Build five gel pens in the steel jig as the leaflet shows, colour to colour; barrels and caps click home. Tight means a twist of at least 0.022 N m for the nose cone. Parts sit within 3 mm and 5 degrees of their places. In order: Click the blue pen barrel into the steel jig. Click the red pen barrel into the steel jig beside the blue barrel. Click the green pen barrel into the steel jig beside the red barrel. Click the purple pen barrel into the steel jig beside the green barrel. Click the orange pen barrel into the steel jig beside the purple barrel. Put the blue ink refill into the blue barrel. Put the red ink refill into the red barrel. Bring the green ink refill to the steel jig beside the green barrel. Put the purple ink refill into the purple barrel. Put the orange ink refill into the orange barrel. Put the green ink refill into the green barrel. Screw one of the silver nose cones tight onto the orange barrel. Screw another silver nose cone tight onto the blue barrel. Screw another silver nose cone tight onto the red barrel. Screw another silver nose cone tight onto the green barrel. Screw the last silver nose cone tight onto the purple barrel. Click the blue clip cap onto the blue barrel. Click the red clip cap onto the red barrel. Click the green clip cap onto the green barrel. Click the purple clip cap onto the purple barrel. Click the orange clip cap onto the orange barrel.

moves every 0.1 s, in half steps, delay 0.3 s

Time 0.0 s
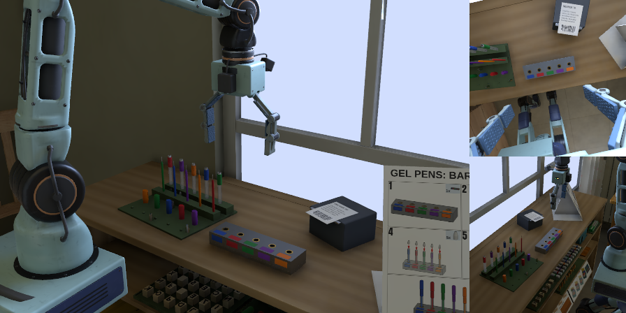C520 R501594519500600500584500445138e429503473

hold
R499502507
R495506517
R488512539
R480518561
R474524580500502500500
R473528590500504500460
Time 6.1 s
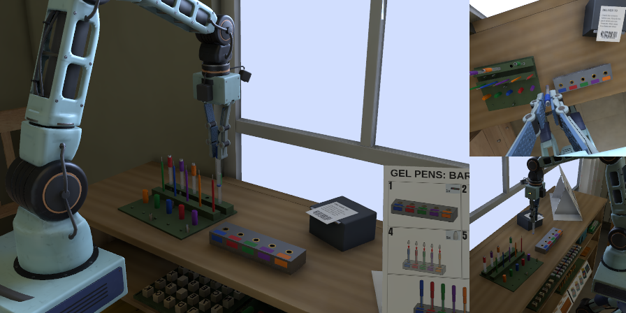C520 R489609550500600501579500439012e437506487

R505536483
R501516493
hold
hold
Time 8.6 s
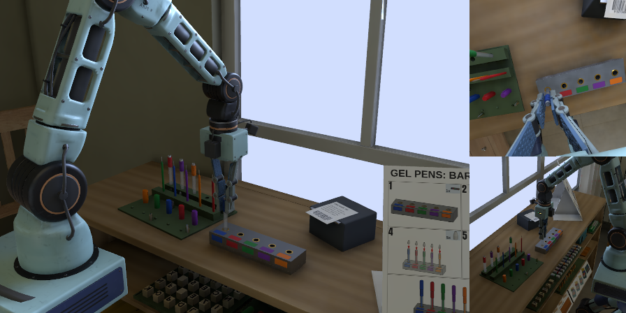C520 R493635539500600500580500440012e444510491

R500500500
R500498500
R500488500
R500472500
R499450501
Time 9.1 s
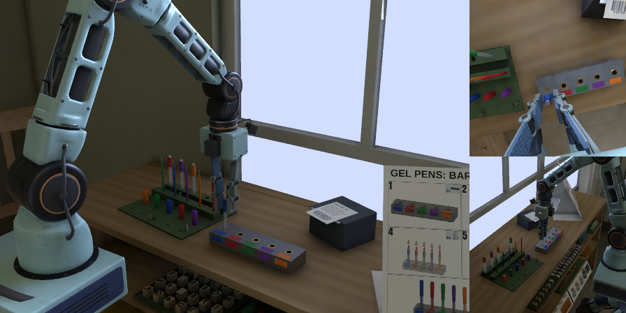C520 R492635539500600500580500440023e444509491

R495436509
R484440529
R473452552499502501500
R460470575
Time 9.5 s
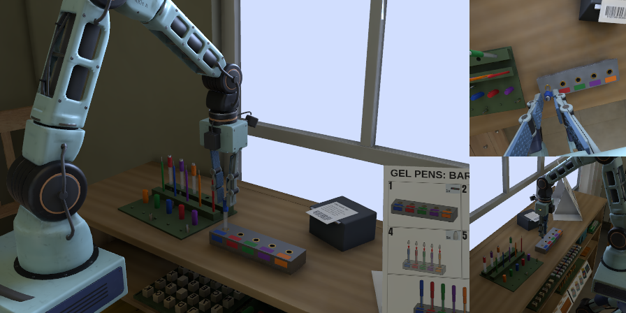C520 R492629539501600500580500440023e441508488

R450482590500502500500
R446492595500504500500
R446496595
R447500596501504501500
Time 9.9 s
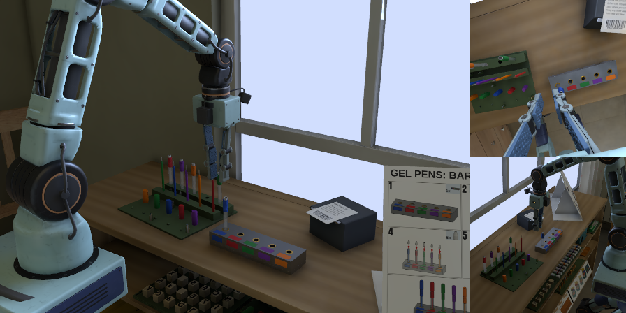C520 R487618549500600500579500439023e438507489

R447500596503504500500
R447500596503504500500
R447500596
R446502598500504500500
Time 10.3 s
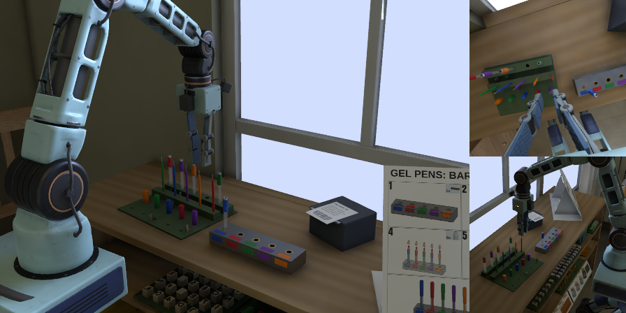C520 R475617570500600499578500437023e438511499

R447502596
R446500595503502500500
R449502592503502500500
R457512578
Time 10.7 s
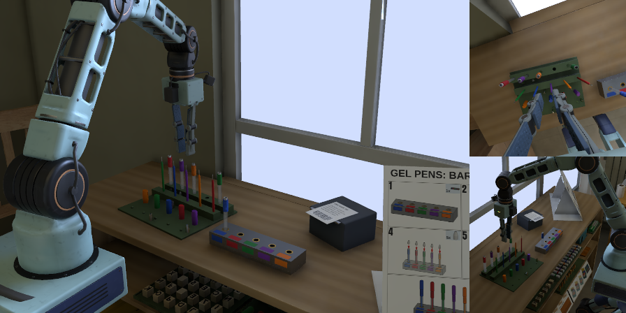C520 R464617591500600499576499435023e438517512

R468524560
R481528534
R492528514
R499516504
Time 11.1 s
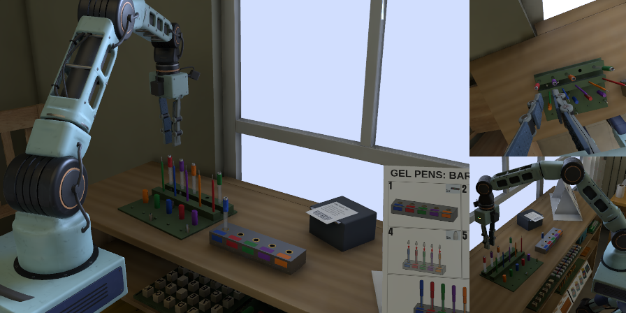C520 R453618610500600499575499434023e436527526

R500506500
hold
R501500499500502500500
hold
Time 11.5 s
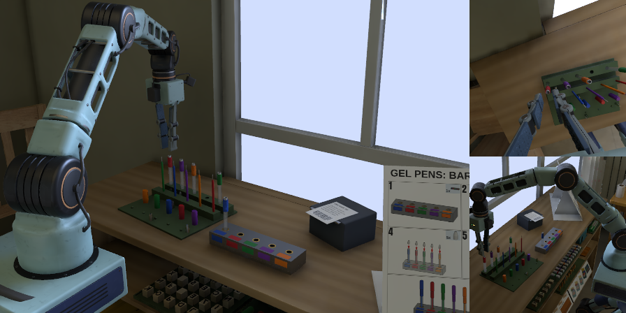C520 R450623615500600500575500434023e436532531

hold
R501512501
R503528503
R503548500
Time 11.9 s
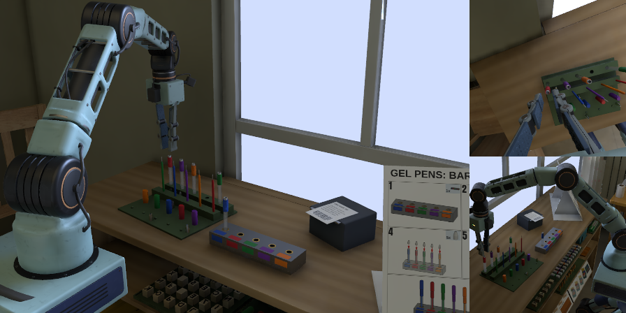C520 R450623615500600500574500433023e436532531

R503558500
R500550500
R500532500
R500514500
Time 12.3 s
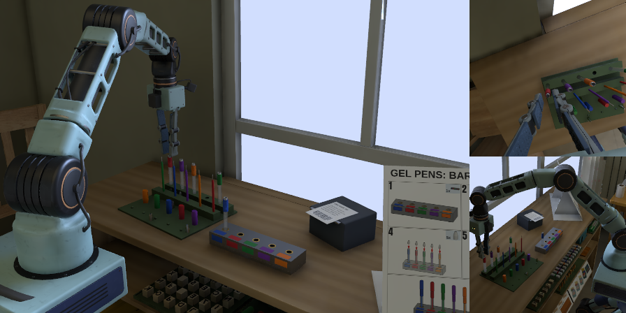C520 R450629615500600500574500433023e436533532

hold
hold
R500500500500500500477
hold
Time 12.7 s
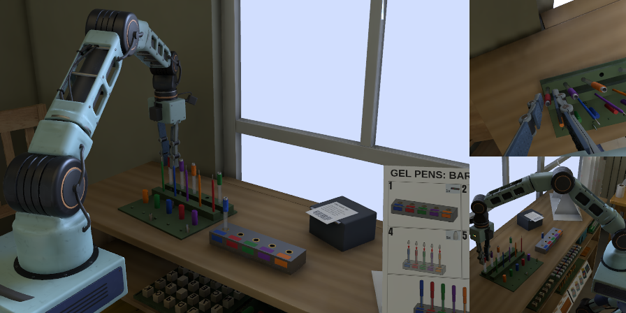C520 R450636615500600500574500433023e437536534

hold
hold
hold
hold
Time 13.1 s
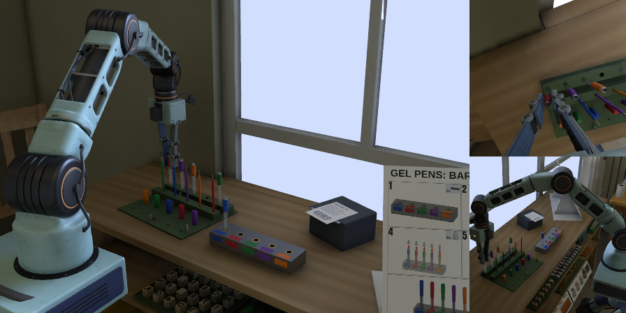C520 R451637615500600500574500433013e437536534

hold
hold
R500490500
R500478500
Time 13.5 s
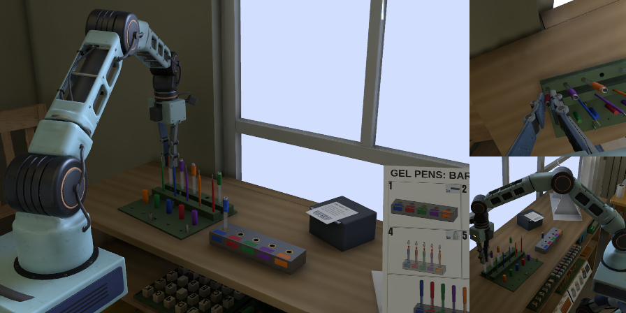C520 R451637615500600500574500433012e437536534

R500456500
R500436500
R500414500
R499400499
R499396499
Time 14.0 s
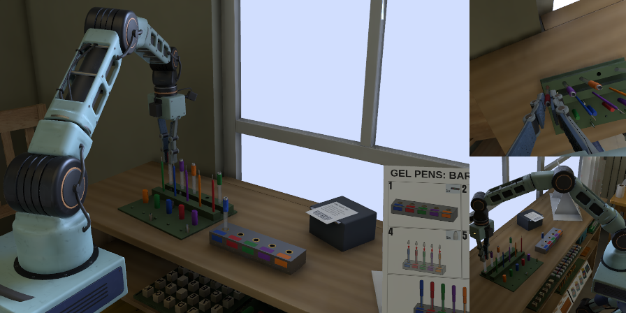C520 R451632615500600500574500433012e436534533

R500404497
R509430484
R522454465
R538476440e517458447
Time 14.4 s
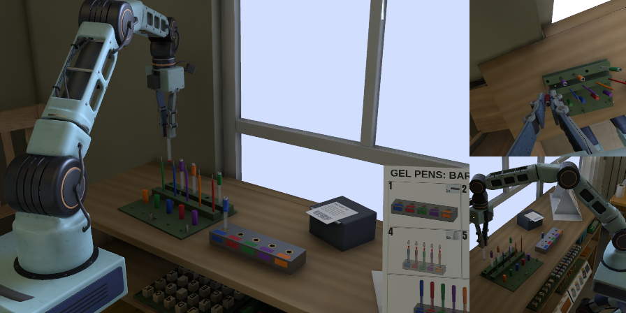C520 R450611615500600500574500433012e435530529

R550492421500498500500
R556500409
R555500407499496501500
R557500405
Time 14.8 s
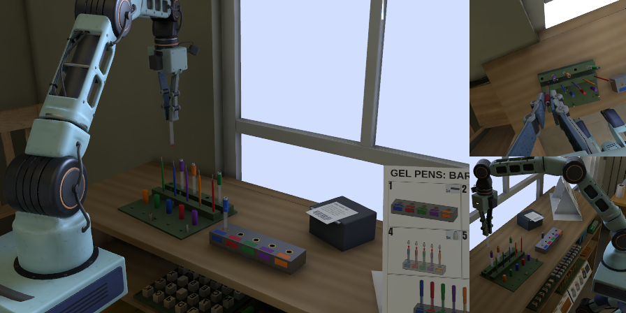C520 R455600608500600500574500433012e436523522

R558500406
R557500405499498499500
R555500407499496499500
R555500407499496501500
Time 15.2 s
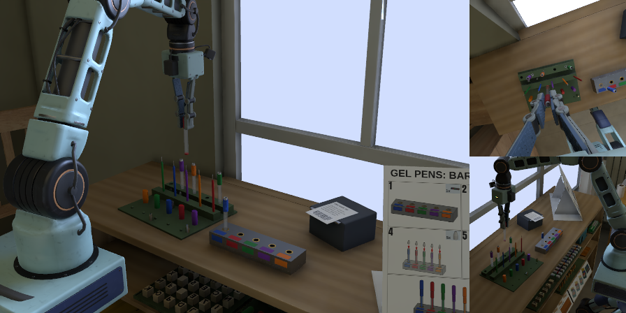C520 R467600588500600501576500435012e438513506

R558500406499496501500
R558504406
R557506405499498499500
R555510407499496499500
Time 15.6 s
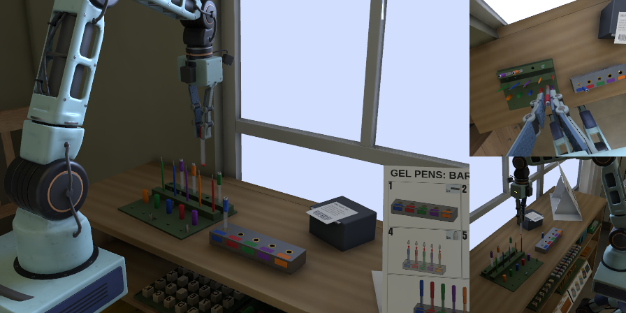C520 R480600567500600501577501437012e437508493

R557512408
R550522418
R541534434497498500500
R524550460
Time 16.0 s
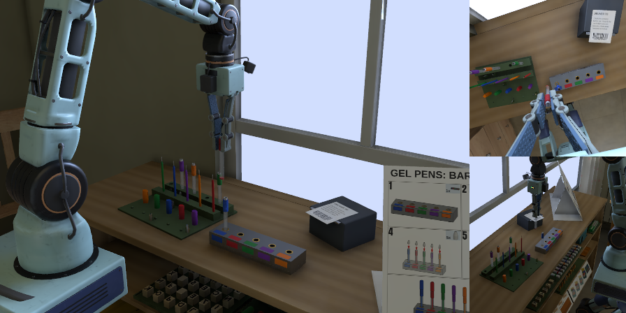C520 R492601547500600501579501439012e435505484

R511564483
R503578497
R500584500
R500564500501500499500
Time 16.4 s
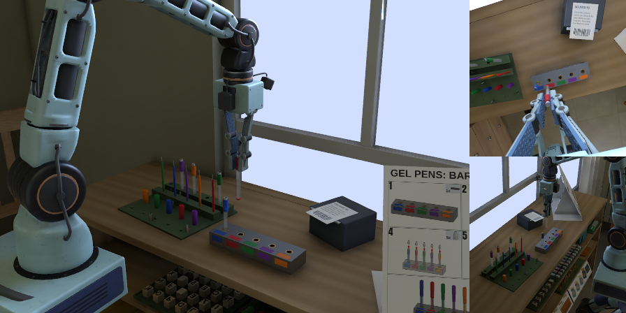C520 R501609532499600500580501440012e437505482

R500538500
R500518500
hold
hold
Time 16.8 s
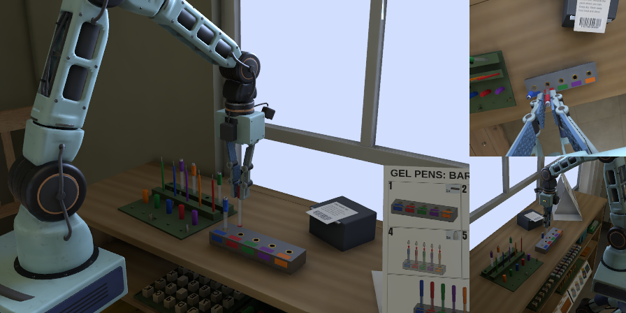C520 R501625532500600500580500440012e443508486

hold
hold
R500504500
R501510501
R501516501
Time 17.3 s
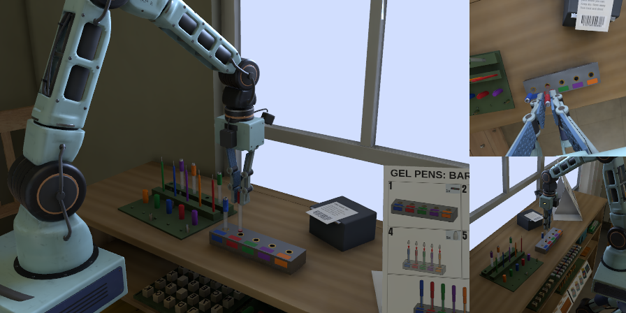C520 R501627532500600500580500440012e444508487

R500518500
R499520499
R499522501
R499524501
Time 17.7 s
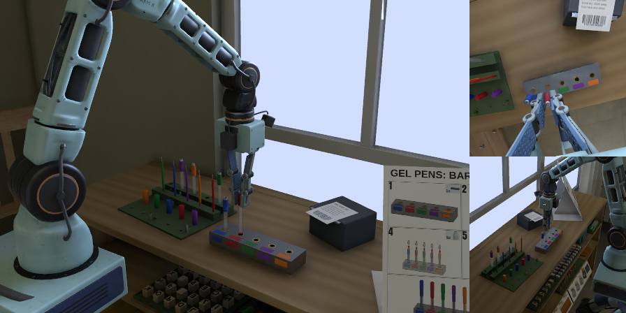C520 R502629532500600500580500440012e445509487

R499526501
R500526500
R499530499
R499530499
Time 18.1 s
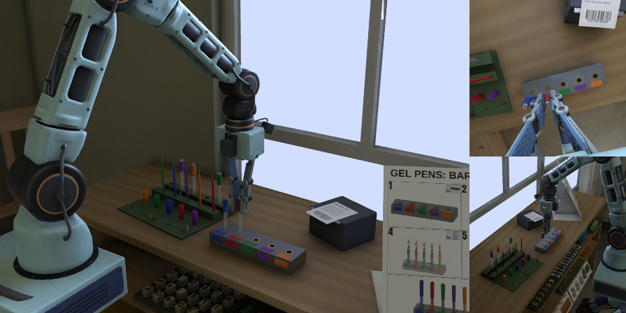C520 R501633532500600500580500440012e446509489

R499526499
R499528499
hold
hold
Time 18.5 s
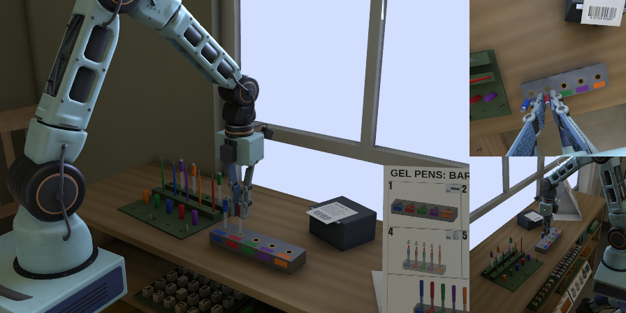C520 R501636532501600500580500440012e448510490

R499512499
R500500500
R500498500
R500496500499500501511
hold
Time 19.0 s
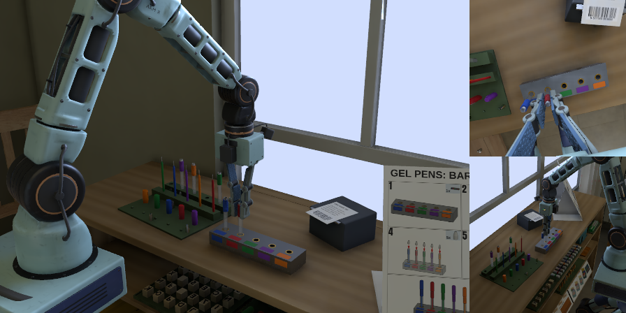C520 R501636532501600501580500440012e447510490

R500496500500500500500
R500500500
R500498500
R500488500
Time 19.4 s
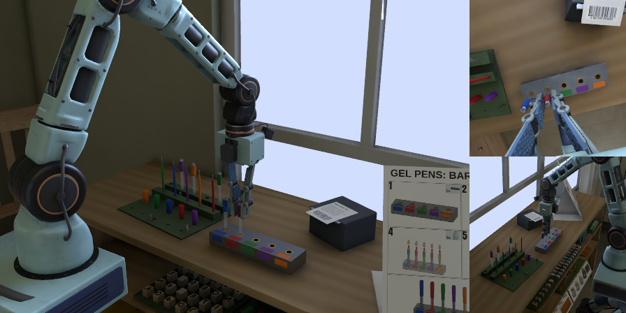C520 R501635532500600500580500440020e447510490

R500474500
R499454501
R497440509
R491442530500502500500
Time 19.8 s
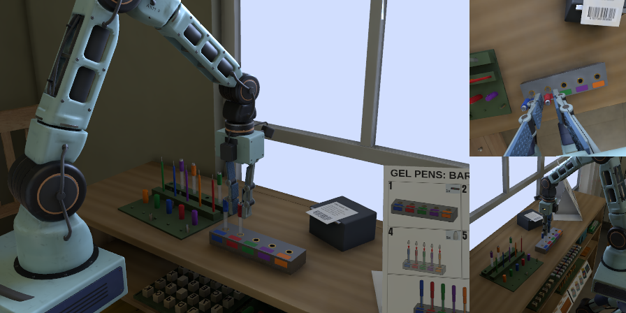C520 R501634532500600500580500440023e447510489

R486452556500504500500
R480468580499504501500
R473482596499504501500
R472490603500506500500
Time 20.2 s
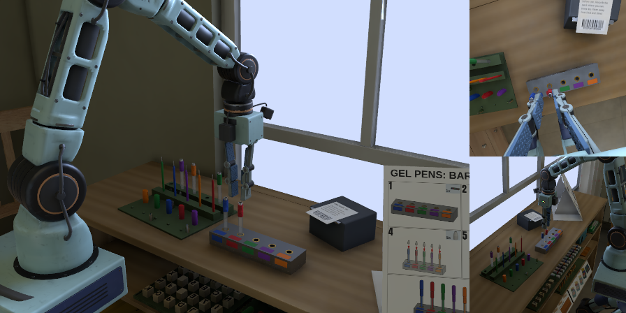C520 R500623535500600500579500439023e442507486

R470494604501506499500
R470496604501506499500
R472500603501504501500
R477512588501504501500
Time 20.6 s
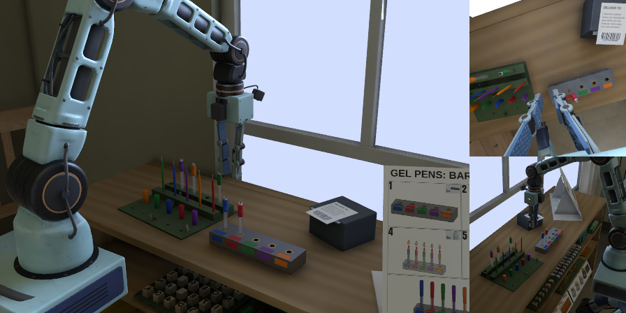C520 R495617554500600499577500436023e443510494

R481524570
R487528543
R495526520
R500516506
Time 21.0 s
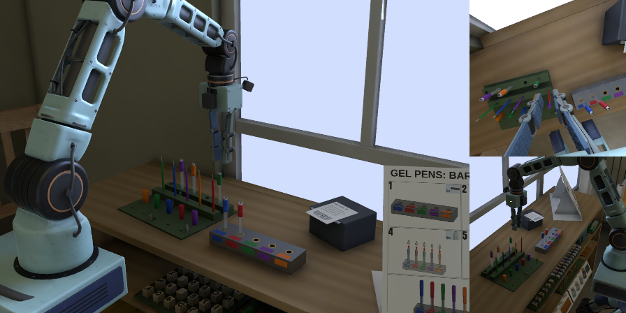C520 R489618576500600499575500433023e446516506

hold
hold
hold
R500514500
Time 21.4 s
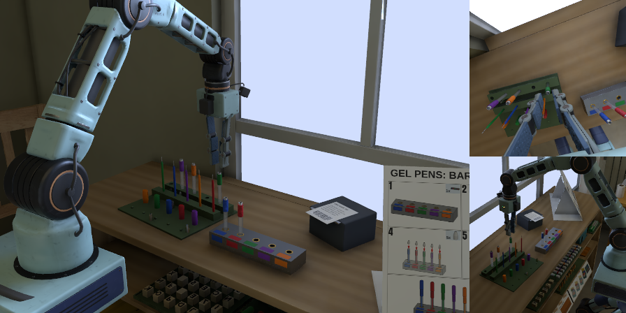C520 R487623582500600500574500433023e447520511

R500528500
R500548500
R500558500
R500548500
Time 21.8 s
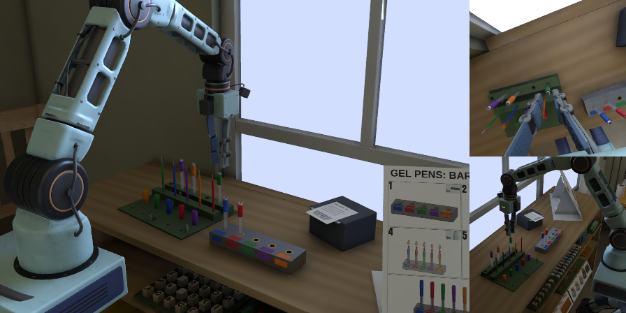C520 R487624582500600500574500433023e447520511

R500532500
R500512500
hold
R500500500
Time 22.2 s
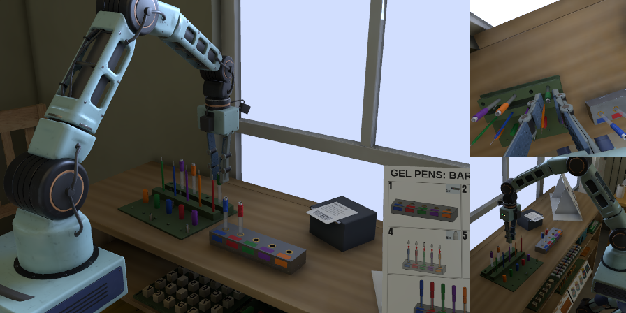C520 R487635581500600500574500433023e449523515

R500500500500500500477
hold
hold
hold
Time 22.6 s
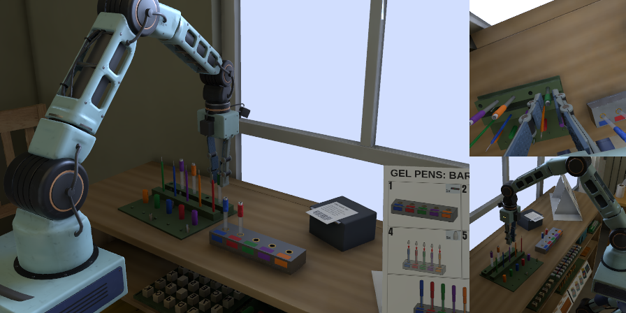C520 R487636581500600500574500433023e449523515

hold
hold
hold
hold
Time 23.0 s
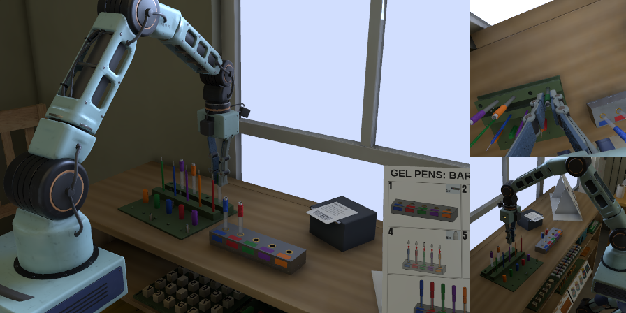C520 R487636581500600500574500433012e449523515

R500492500
R500478500
R500458500
R500438500
R500414500
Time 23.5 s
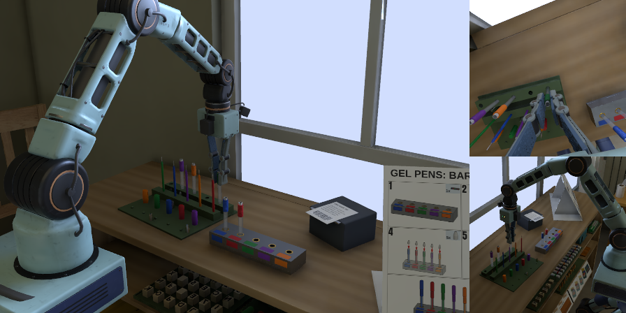C520 R487635581500600500574500433012e449523515

R500400500
R500396500
R501410496
R508430483
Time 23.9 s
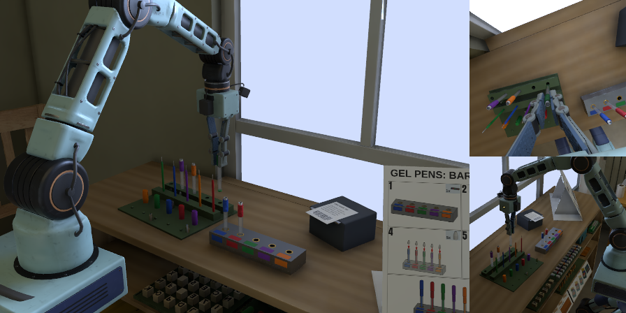C520 R487620582500600500574500433012e447519511

R516452463
R525474436500498500500
R534492411500496500500
R540500400500496500500
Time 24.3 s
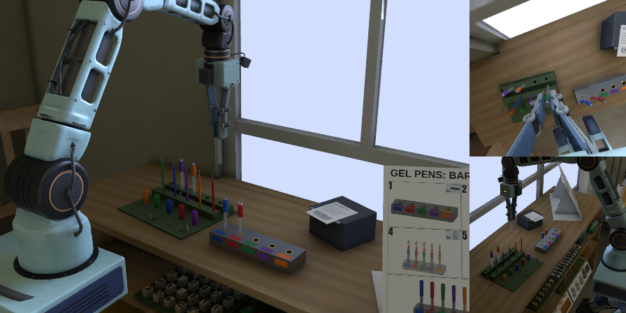C520 R489602579500600500574500433012e444515506

R541504398499496501500
R541506398497496500500
R541508398497496500500
R540510400499496499500
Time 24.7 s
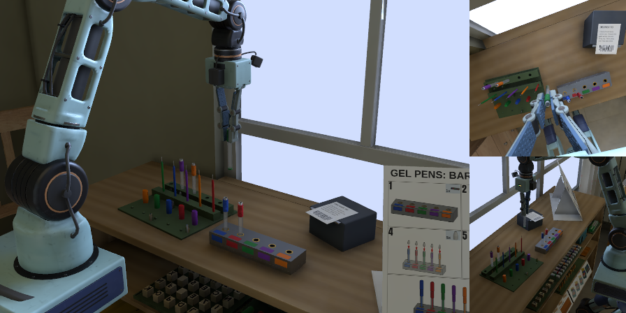C520 R496600560500600501576501435012e442510495

R540512400500496500500
R534520411500496500500
R531532427
R517548459497498500500
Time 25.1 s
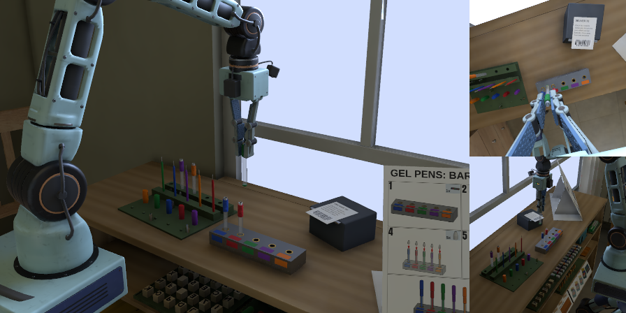C520 R505602538500600501578500438012e440507486

R507564484
R503578497499498499500
R500582500
R500564500
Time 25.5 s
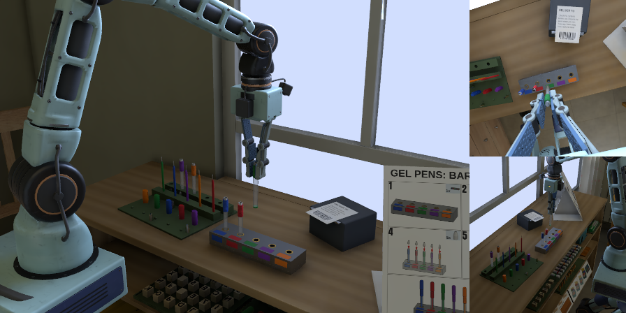C520 R510610525499600500579501439012e441506482

R500540500
R500516500
hold
hold
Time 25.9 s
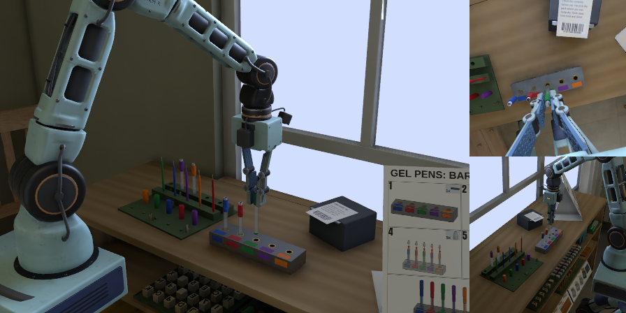C520 R510626525500600500580500440012e446509486

R499504499
R497510500
R500516500
R501518501
R500520500
